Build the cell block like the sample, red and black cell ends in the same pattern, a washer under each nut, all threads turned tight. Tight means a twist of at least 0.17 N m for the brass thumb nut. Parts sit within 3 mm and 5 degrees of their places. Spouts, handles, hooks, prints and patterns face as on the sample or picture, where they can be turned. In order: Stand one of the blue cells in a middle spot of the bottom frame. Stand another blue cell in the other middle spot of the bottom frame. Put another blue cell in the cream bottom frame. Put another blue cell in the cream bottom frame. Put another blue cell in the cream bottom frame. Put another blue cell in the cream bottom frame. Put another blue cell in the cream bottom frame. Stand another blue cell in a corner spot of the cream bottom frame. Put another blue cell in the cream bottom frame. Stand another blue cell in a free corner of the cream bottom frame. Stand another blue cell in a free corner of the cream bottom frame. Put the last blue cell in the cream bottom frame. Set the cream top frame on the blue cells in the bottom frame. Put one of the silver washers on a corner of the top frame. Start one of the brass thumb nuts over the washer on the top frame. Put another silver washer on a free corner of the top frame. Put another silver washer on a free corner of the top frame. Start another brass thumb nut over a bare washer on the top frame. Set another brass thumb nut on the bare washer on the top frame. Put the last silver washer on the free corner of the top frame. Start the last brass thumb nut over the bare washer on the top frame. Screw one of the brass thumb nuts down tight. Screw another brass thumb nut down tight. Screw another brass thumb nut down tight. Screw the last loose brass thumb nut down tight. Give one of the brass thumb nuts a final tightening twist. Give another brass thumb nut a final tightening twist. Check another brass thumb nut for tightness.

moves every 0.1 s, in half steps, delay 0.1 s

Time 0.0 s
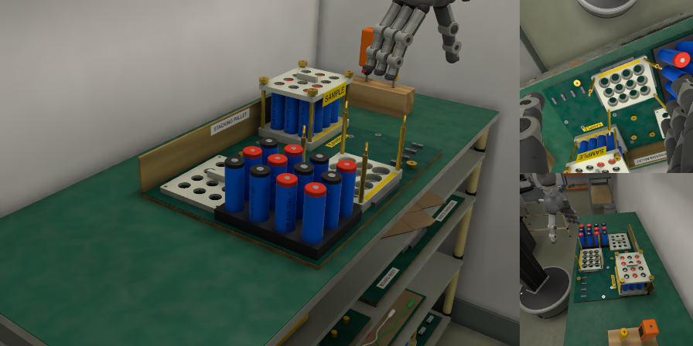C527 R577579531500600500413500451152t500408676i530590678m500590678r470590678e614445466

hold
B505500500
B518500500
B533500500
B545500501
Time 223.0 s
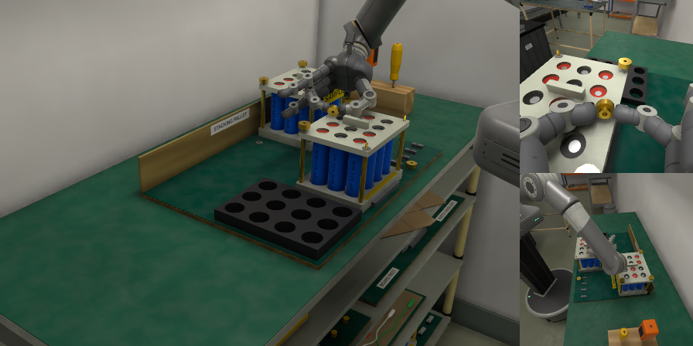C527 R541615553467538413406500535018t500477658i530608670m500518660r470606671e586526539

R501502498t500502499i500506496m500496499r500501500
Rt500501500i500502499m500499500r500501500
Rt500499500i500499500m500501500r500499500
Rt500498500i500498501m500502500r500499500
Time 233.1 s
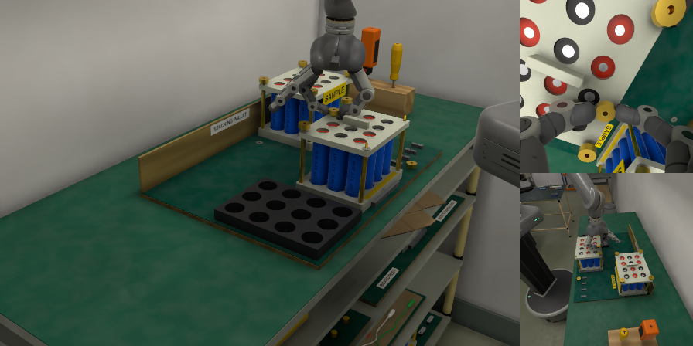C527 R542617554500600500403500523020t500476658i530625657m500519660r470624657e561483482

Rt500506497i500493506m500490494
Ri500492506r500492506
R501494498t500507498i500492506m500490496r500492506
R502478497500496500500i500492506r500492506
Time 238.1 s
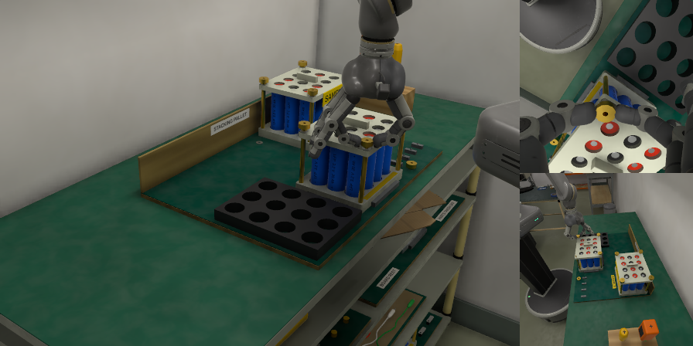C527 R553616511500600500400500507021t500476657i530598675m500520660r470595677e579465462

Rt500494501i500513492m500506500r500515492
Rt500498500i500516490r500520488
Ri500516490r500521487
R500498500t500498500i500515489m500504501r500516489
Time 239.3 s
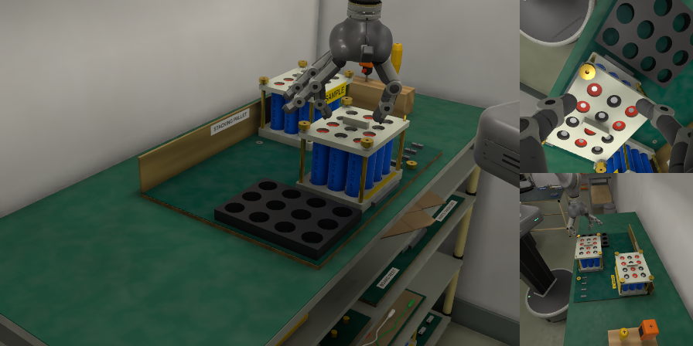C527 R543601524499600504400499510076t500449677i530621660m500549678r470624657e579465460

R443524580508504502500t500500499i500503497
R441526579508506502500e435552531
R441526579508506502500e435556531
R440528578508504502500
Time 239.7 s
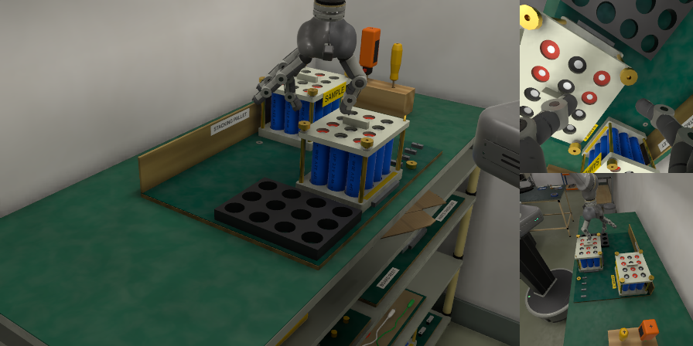C527 R530606542500600509401498514076t500450676i530625657m500549678r470624657e564477468

R440528581510504503500
R442526582510506503500
R441526579508506502500
R440528578508504502500e457570537
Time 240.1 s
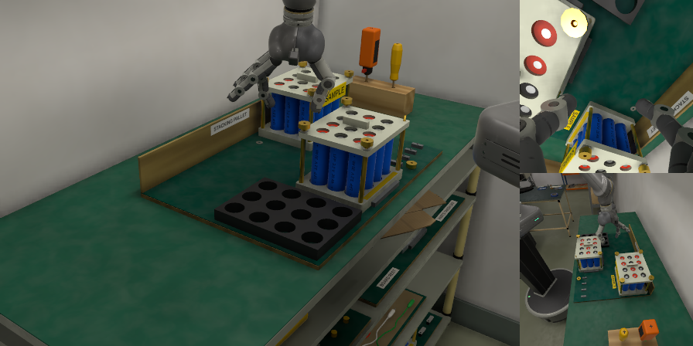C527 R517612559499599514402497518076t500450676i530625657m500549678r470624657e553490477

R440528581511504502500
R441526579511506502500
R441528579510506503500
R441532579508504502500
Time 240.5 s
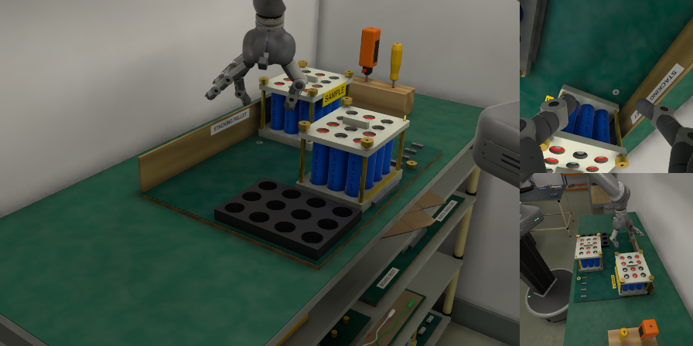C527 R504618576500598520402496522076t500450676i530625657m500549678r470624657e546508487

R445542577508504502500
R449554570508504502500
R461566554508502502500
R473572537505502503500
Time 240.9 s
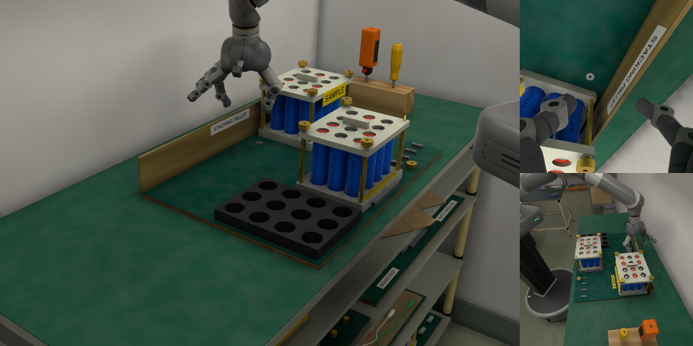C527 R492628592501597525403495524076t500450676i530625657m500549678r470624657e543529499

R485558521
R493540508
R497518501
R500506500
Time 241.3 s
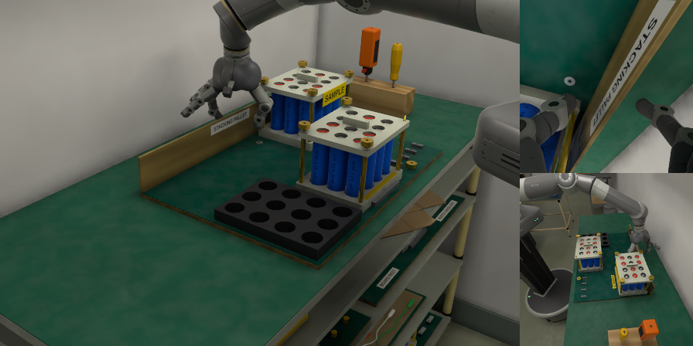C527 R489639596501597526403494525076t500450676i530625657m500549678r470624657e544538503

hold
hold
R500516500
R500532500
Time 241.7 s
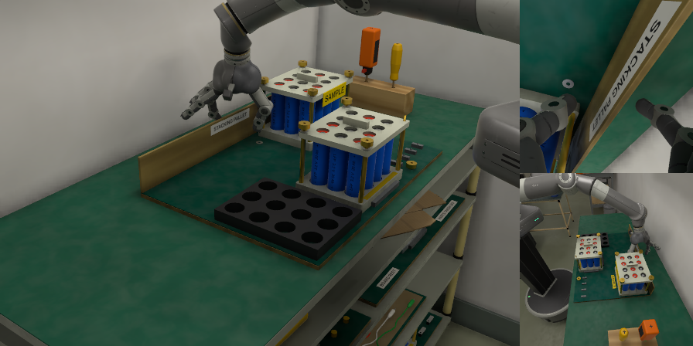C527 R489639596500596527403493525076t500450676i530625657m500549678r470624657e544539503

R500536500
R499524497e495520492
R497512489e494506487
R494504478e490492485
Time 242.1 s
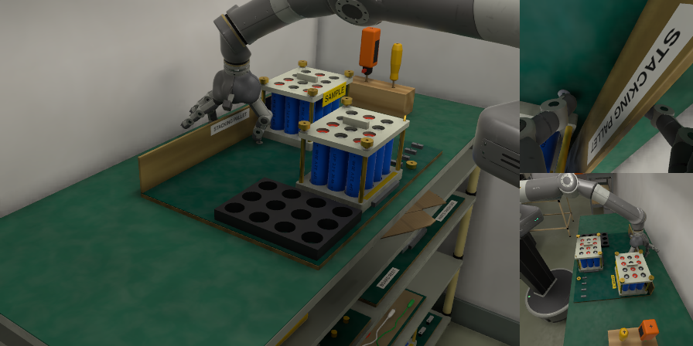C527 R489645596500596526403493525076t500450676i530625657m500549678r470624657e544543503

R491502469
R488502462
R485502459
R486502461
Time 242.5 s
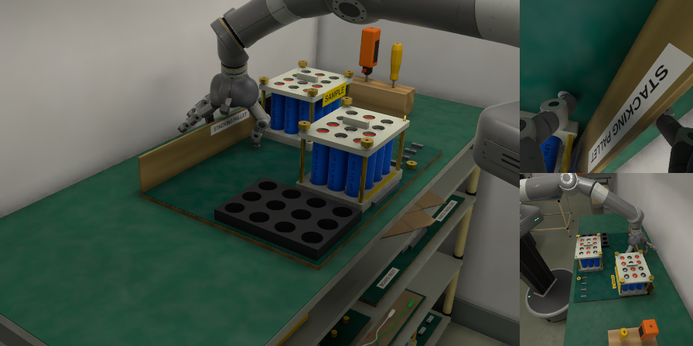C527 R487646589500596527403493525076t500450676i530625657m500549678r470624657e541539497

R486502464
R489502468
R491500476
R497498486t500499501
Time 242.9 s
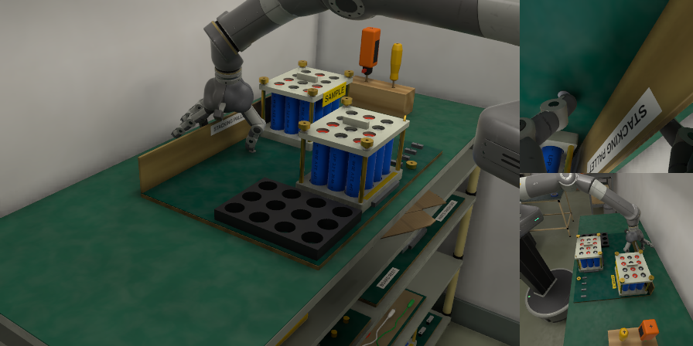C527 R484646582500596527403493525076t500450676i530625657m500549678r470624657e539537492

R499490495
R500480500
R502472501
R502470501t500501499
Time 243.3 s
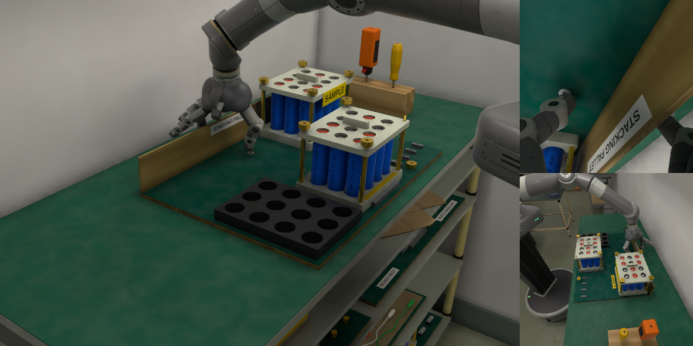C527 R484643580500596527403493525077t500448676i530625657m500549678r470624657e539534491

R500480500
hold
hold
hold
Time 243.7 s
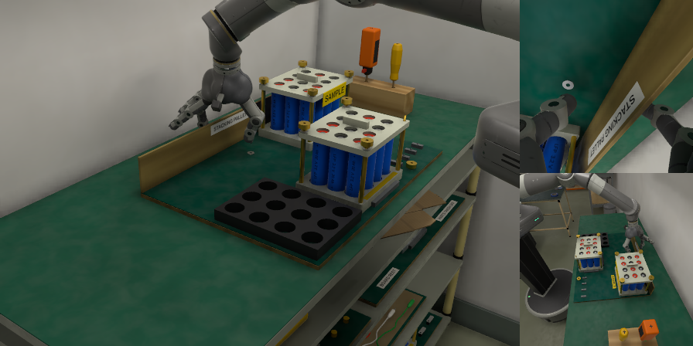C527 R484639580500596527403493525076t500450676i530625657m500549678r470624657e539532491

R500480500t500504496m500496497
R502460501500498500500t500509490m500488486
R503436499500492500500t500513484m500486483
R508426498496482500500t500512485m500488486e513444494
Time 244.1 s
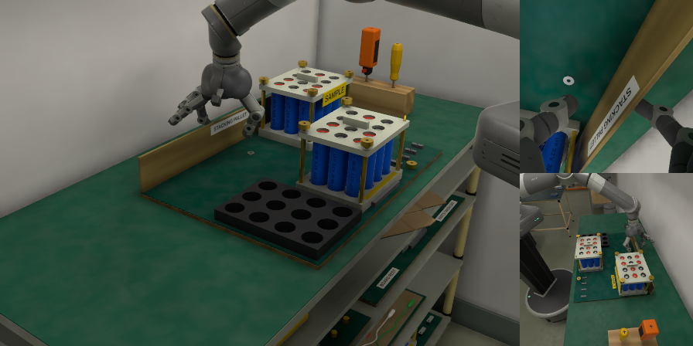C527 R484634581500596527403493524061t500456670i530625657m500540670r470624657e540526490

R519446495489456498500t500510490m500490494
R531480495484432495500m500490498
R537496496482420491500m500488499
R534498494483416490500t500502500m500495499
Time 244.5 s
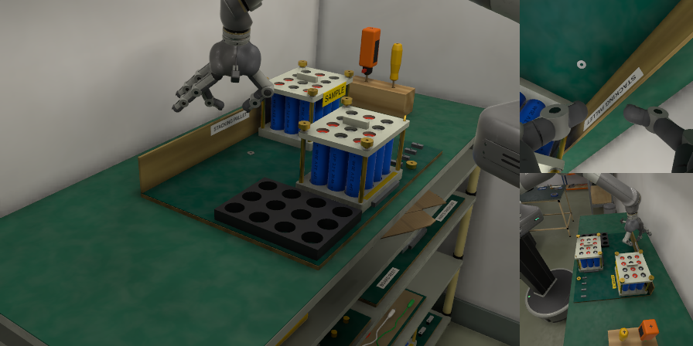C527 R489625579493598517401496486035t500469657i530625657m500527660r470624657e547514496

R530500492484416488500t500504502m500495500
R530506492485420486500t500507501e522510541
R526530495489436487500t500505501
R518560497494454490500t500505500
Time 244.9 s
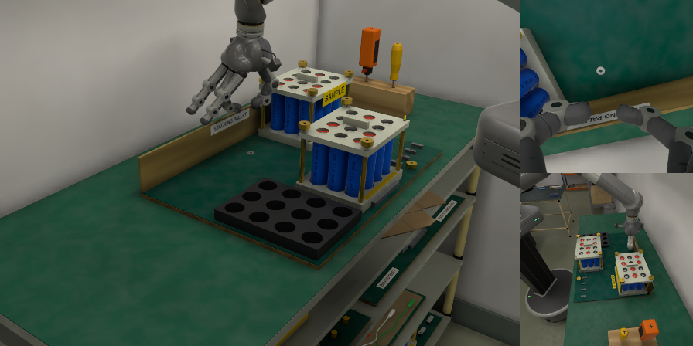C527 R496625577497600503428499431025t500472658i530625657m500521660r470624657e552515505

R508582498496476495500t500504500
R503586499t500499500
R502570501500500500500t500501499i500498502m500496499r500498501
R500544500t500502500i500500501m500499500r500501500
